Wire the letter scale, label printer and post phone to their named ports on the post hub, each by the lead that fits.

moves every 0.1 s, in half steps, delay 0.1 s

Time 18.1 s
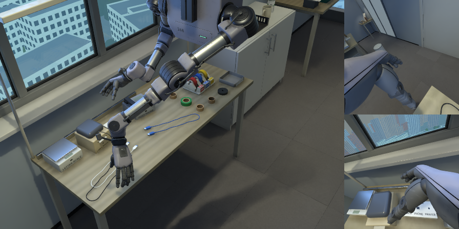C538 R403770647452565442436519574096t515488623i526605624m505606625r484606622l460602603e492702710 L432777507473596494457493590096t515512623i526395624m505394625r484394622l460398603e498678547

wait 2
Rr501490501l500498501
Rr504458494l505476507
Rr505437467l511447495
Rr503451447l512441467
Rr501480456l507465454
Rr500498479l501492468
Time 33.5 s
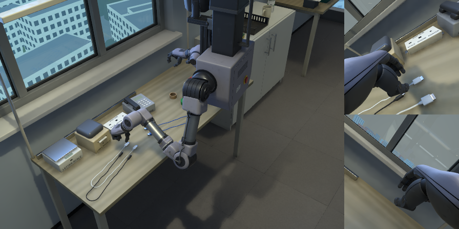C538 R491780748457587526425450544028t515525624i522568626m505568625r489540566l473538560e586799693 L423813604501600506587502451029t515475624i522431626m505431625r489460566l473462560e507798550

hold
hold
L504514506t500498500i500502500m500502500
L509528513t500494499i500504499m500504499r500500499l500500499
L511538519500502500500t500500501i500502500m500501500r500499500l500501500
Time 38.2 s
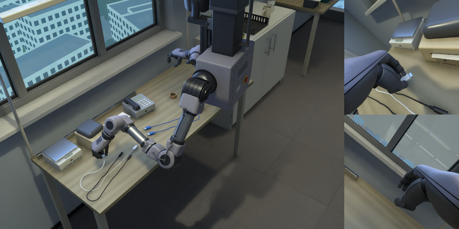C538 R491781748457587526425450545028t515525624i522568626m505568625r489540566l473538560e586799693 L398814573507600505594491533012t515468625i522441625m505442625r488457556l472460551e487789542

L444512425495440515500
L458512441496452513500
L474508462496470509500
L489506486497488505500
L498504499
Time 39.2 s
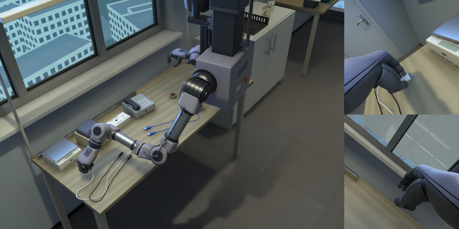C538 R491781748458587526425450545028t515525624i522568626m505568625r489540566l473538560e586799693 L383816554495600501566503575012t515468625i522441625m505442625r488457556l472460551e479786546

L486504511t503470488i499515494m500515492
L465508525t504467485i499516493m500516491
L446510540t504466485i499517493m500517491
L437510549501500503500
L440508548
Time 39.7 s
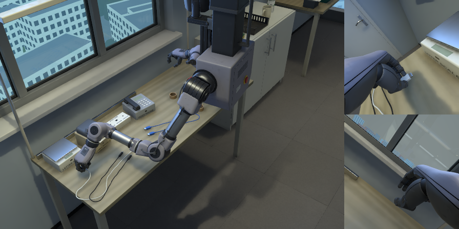C538 R491781748458587526425450545028t515525624i522568626m505568625r489540566l473538560e586799693 L377817559495600501567502575011t515468625i521441625m505442625r488457556l472460551e475786555

L450506542
L462502532
L473500522
L483500512
L494500504500502500500
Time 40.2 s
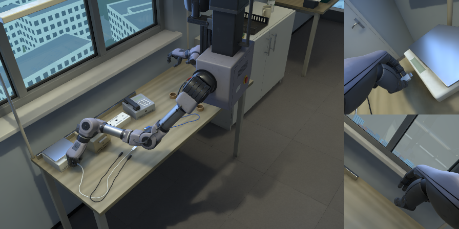C538 R491781748458587526425450545028t515525624i522568626m505568625r489540566l473538560e586799693 L365819569494600502567503575011t515468625i521441625m505442625r488457556l472460551e465782571

L500500500
hold
hold
L499500502
L496500503502500501500
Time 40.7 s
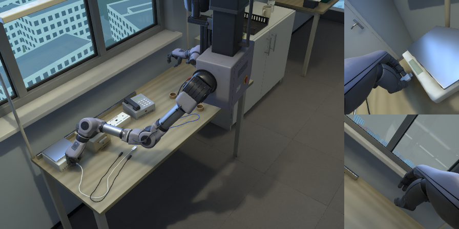C538 R491781748458587526425450545028t515525624i522568626m505568625r489540566l473538560e586799693 L364819569494600502567503574011t515468625i521441625m505442625r488457556l472460551e464781571

L493502505
L491500504
L492500507500498500500
L495500506
L494498508500496500500
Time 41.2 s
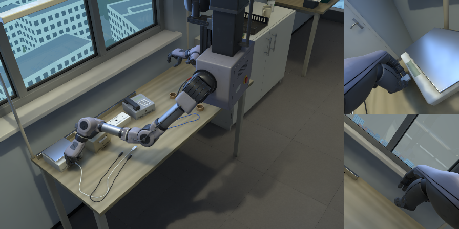C538 R491781748458587526425450545028t515525624i522568626m505568625r489540566l473538560e586799693 L363819570494600502567502575011t515468625i521441625m505442625r488457556l472460551e463780573

L493498510
L490498511500496500500
L489498513501496503500
L488498514501496503500
L490498515502496501500
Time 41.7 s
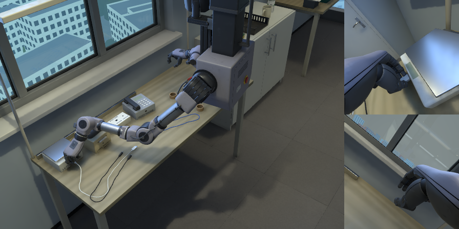C538 R491781747458587525425451545028t515525624i522568626m505568625r489540566l473538560e586799693 L362819571493600501564503577011t513468624i521442625m505442625r488457556l472460551e461778576

L490498515t507466485
L490496515
hold
hold
L498500504502506501500
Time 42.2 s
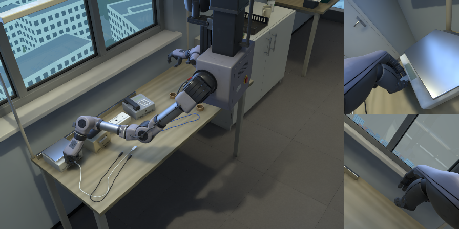C538 R491781747458587525425451545028t515525624i522568626m505568625r489540566l473538560e586799693 L361819572494600501562503578011t514468625i521442625m505442625r488457556l472460551e460777577

L504502497502512501500
L504502497502510501500
L503502499
L502502501500502500500
hold
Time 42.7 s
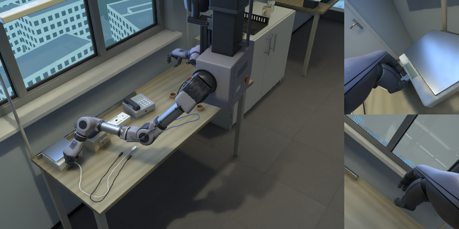C538 R491781748458587526425450545028t515525624i522568626m505568625r489540566l473538560e586799693 L361819572493600503567503574011t516468625i521441625m505443625r488457556l472460551e462779575

Lt504474490i499513495m500513494
Lt501491497i500505498m500504498
Lt499500500i500499500m500499500
Lt500501500
hold
Lt500501500i500499500m500500499
Lt500503500i500497500m500497500
Lt499506500i501493500m500492500r500501503l500501502
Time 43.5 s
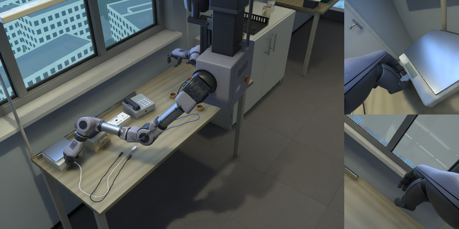C538 R491781748458587526425450545028t515525624i522568626m505568625r489540566l473538560e586799693 L361819571493600502567503574015t516470625i522439625m505440625r488457556l472460551e462779574

Lt499507499i501491500m500489500r500502506l501502505
Li501494500m500492500r500503506l501503506
Lt500502500m500497500r500501506l500502505
Lr500500504l500500504
Lr500500503l500500502
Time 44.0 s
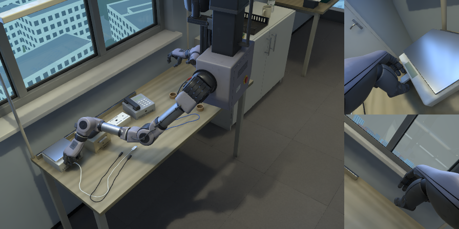C538 R491781748458587526425450545028t515525624i522568626m505568625r489540566l473538560e586799693 L361819571493600502567503574033t515477624i523430625m505429625r489460563l473463557e462779574

Lt500499500
L500498500r500500501l500500501
L500496500
L501494498
L507480495
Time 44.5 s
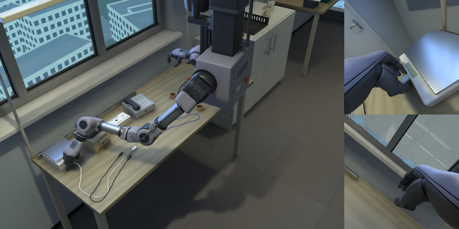C538 R491781748458587526425450545028t515525624i522568626m505568625r489540566l473538560e586799693 L362818572493600502567503574032t515477625i523430625m505430625r489460566l473462560e462779574

L514466489t500498500i500502500m500502500
L532456489500508500500t500496500m500501500
L553456493497520501500t501486497i499507499m500506498r500500498l500500498
L580468506496540503500t500499500i500501500m500501500r500500501l500500499
L600484519496558500500r500500501l500500501
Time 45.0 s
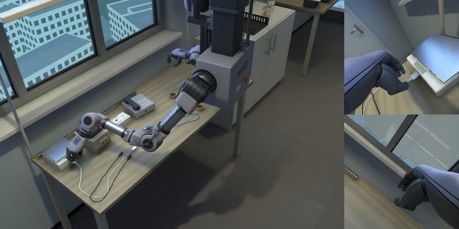C538 R491781748457587525425450545028t515525624i522568626m505568625r489540566l473538560e586799693 L370809570492600502574505567019t516468623i522434625m505434624r489460565l473462559e467783567

L614498528494570499500t499506501m500499501l500500501
L613506534494578499500
L612514536496582498500
L604518534498582495500
L597522530499578493500
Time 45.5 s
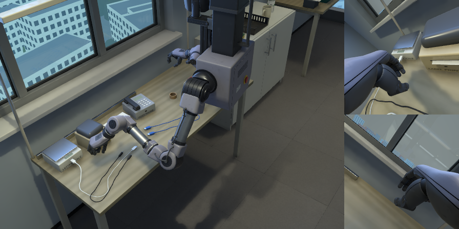C538 R491781748458587525425450544028t515525624i522568626m505568625r489540566l473538560e586799693 L399809578493600501600507506026t515474624i522432625m505433625r489460566l473462560e491789540

L583522526502568492500
L565518521504554491500
L546514516504540493500
L522508509503522495500
L509504504
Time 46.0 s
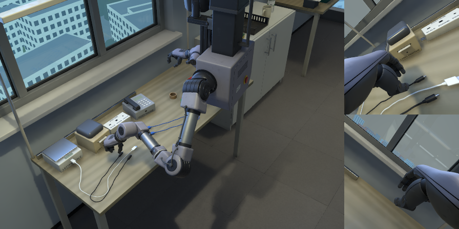C538 R491781748458587525425450545028t515525624i522568626m505568625r489540566l473538560e586799693 L417814583500600503591501458026t515474624i522432625m505433625r489460566l473462560e499775516

hold
hold
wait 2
L497500501
hold
L498500499
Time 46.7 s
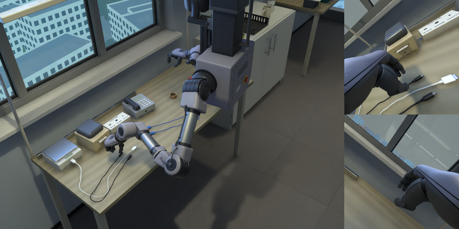C538 R491781748458587526425450545028t515525624i522568626m505568625r489540566l473538560e586799693 L417814583501600504590501456026t515474624i522432625m505433625r489460566l473462560e498774514

hold
hold
hold
L504516511499500502500t500497500i500503500m500503500
L508534520t501491498i500504499m500504499r500500499l500500499
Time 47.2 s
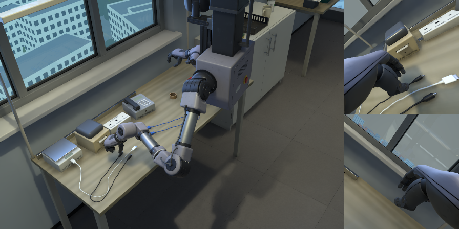C538 R491781748458587526425450545028t515525624i522568626m505568625r489540566l473538560e586799693 L417814583501600504590501456026t515474624i522432625m505433625r489460566l473462560e498774514

L512546526t500499500i500501500m500501500r500500499l500501500
L510546521t500496499i500502499m500502499l500501500
L506536510t501487496i499507498m500506497r500500498l500500498
L501526503t499500500i500500501m500501500r500500501l500499500
L500514500t500494499i500503500m500503500r500500499l500499499
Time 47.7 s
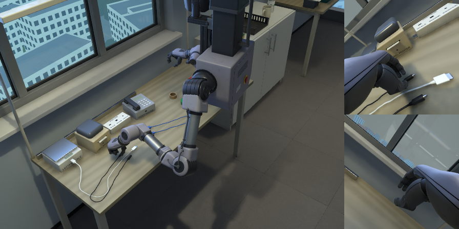C538 R491781748458587526425450545028t515525624i522568626m505568625r489540566l473538560e586799693 L419824588500600503590501456012t516465622i522438624m505438624r489460565l473463559e507788528

Lt499509503i500496501m500496502r500500501l500500501
Lr500500501l500500501
hold
hold
hold
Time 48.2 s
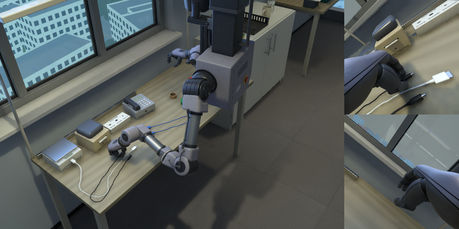C538 R491781748458587526425450545028t515525624i522568626m505568625r489540566l473538560e586799693 L419826588500600503590501456020t515470624i522435625m505436625r489460566l473462559e507789530

hold
hold
L500502500
L500506500
L500510500
L500510500
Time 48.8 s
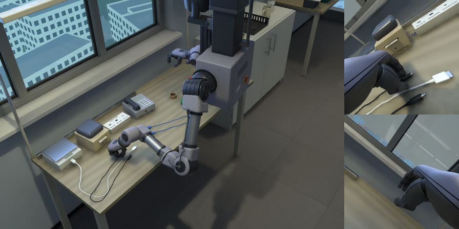C538 R491781748458587526425450545028t515525624i522568626m505568625r489540566l473538560e586799693 L419826588500600503590501456021t515471625i522435625m505435625r489460566l473462559e508789530

L500508500t500496500i500501500m500502500
Lt500493500i500504500m500504500
L502506501m500505500
L502504501t500492499i500504500m500505500
L500504500t500491499i500504500m500505500
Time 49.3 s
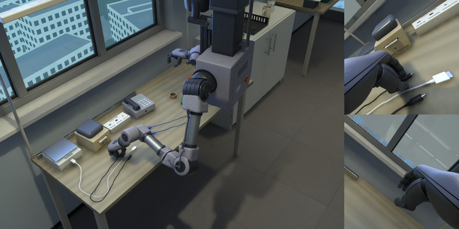C538 R491781748458587526425450545028t515525624i522568626m505568625r489540566l473538560e586799693 L419826588501600503590501456017t515471625i522438625m505439625r489460566l473462559e507789530

Lt501492499i500505500m500505500
Lt501494499i500505500m500505500
Lt501497499i500501500m500501500
Lt501490497i500503498m500503498r500500499l500500499
Lt502483494i500506497m500505496r500500497l500500497
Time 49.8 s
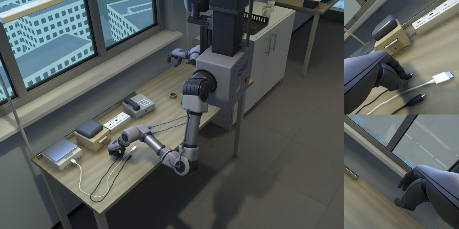C538 R491781748458587526425450545028t515525624i522568626m505568625r489540566l473538560e586799693 L419826588500600503590501456007t515465625i521442626m505444626r489460566l473462559e507789530

Lt502481493i499508497m500507496
L500504500t502481493r500500497l500500498
Lr500500497l500500498
L500506500i499509497r500500497l500500498
Lr500500497l500500498
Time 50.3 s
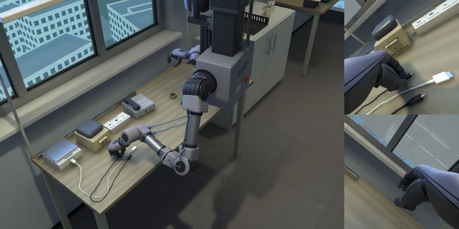C538 R491781748458587526425450545028t515525624i522568626m505568625r489540566l473538560e586799693 L419826588500600503590501456005t515463624i521442625m505444625r489460562l473462556e508789530

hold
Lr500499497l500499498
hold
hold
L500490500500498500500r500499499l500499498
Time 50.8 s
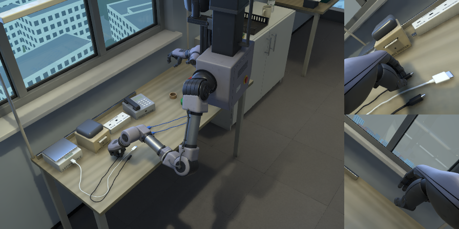C538 R491781748458587526425450545028t515525624i522568626m505568625r489540566l473538560e586799693 L419826588500600503590501456005t515463624i521442625m505445625r488459557l473461553e508789530

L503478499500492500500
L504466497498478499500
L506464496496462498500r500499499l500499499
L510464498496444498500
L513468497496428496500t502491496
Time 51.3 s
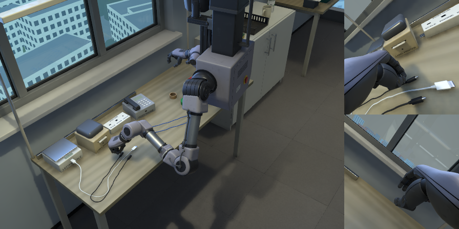C538 R491781748458587526425450545028t515525624i522568626m505568625r489540566l473538560e586799693 L420819587500600502597500476000t515454622i521446624m505448623r488458556l472460551e508791533

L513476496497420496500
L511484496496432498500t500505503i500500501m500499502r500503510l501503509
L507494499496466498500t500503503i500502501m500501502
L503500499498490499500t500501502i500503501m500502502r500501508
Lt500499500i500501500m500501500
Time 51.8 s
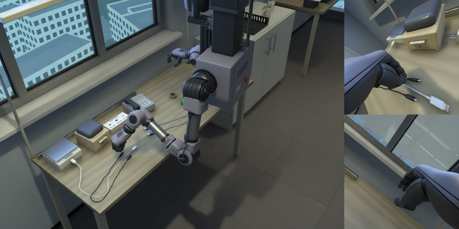C538 R491781748458587526425450544028t515525624i522568626m505568625r489540566l473538560e586799693 L422815587502600501596498526000t515458624i521446626m505448625r489460565l473463558e511801559

Lt501491497i500505498m500504498r500500499l500500499
Lt501494498i500504498m500503498r500500497l500500497
L499500502500502500500t500496499i500503499m500501499l500500498
L497504501500512500500t500502500i500498500m500497500r500500499
L497508501502522501500t500510500i501492500m500490500r500500502l500500502
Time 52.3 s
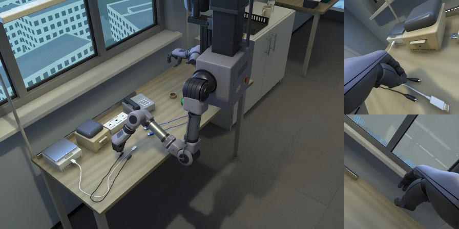C538 R491781748458587526425450545028t515525624i522568626m505568625r489540566l473538560e586799693 L422815587501600501597498526000t515457624i521446625m505449625r489460563l473463557e512801559

L497510501502530501500t500514500i501489500m500487500r500500503l500500503
L497512501502536501500
L496514503502538501500
L495512502504536502500i500499500
L495512502504536502500
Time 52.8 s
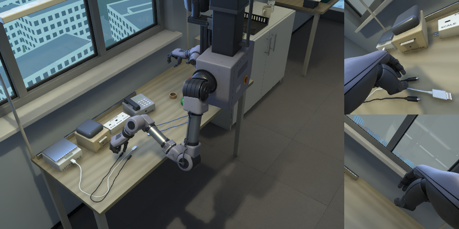C538 R491781748458587525425450545028t515525624i522568626m505568625r489540566l473538560e586799693 L421818587501600502600499496020t515471624i522435625m505435625r489460566l473463560e511797547

L496512503504536502500
L496514503504534502500
L496516503502532501500
L496518503502526501500
L497520501502518501500
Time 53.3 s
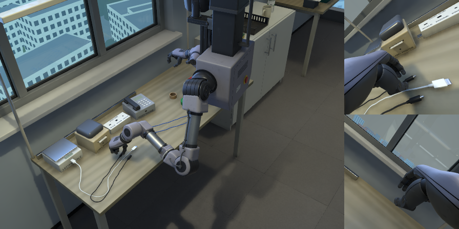C538 R491781748458587526425450545028t515525624i522568626m505568625r489540566l473538560e586799693 L420822588501600503594500465021t515471624i522435625m505435625r489460566l473463560e508790532

L500522500
L500518500500502500500
L499510502
hold
hold
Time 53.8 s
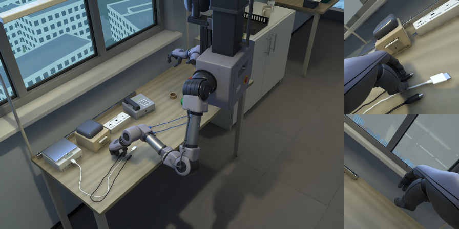C538 R491781748458587526425450545028t515525624i522568626m505568625r489540566l473538560e586799693 L420826588501600504592501460021t515471624i522435625m505435625r489460566l473463560e509790531

hold
L502502501
L500506500
L500510500
L500510500
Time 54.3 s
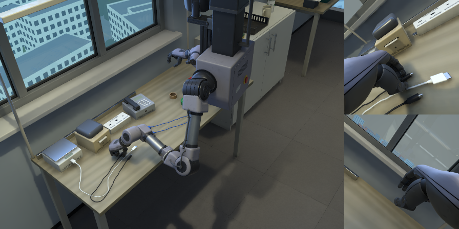C538 R491781748458587526425450545028t515525624i522568626m505568625r489540566l473538560e586799693 L420826588501600504592501460021t515471624i522435625m505435625r489460566l473463560e509790531

Lt500497500i500503500m500502500
L503508499t500495500i500505500m500504500
L503506499i500505500
L500504500t500494500i499505500m500504500
L500504500t500494500i499505500m500504501
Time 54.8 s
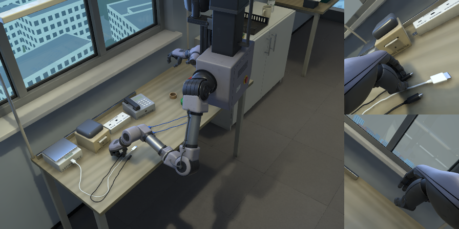C538 R491781748458587526425450545028t515525624i522568626m505568625r489540566l473538560e586799693 L420826588501600504592500460016t515470625i522440625m505439625r489460566l473463560e509790531

Lt500493500i499506500m500504501
Lt500492499i499506500m500505500
L500504500t500495499i500501500m500506500
Lt500497499m500506500
Lt501490497i499507497m500502498l500500499
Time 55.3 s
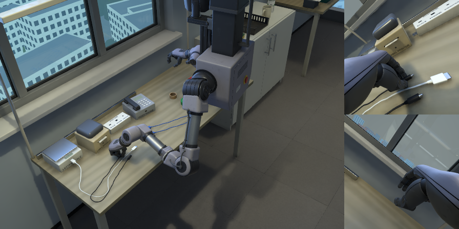C538 R491781748458587526425450545028t515525624i522568626m505568625r489540566l473538560e586799693 L420826588501600504592501460007t515467625i521444626m505446626r489460566l473463560e509790531

Lt502483495i499510497m500503497r500500497l500500498
Lt502477493i499512496m500506496l500500497
Lr500500497
Lt503480493i499513495m500507496r500500497l500500498
Ll500500498
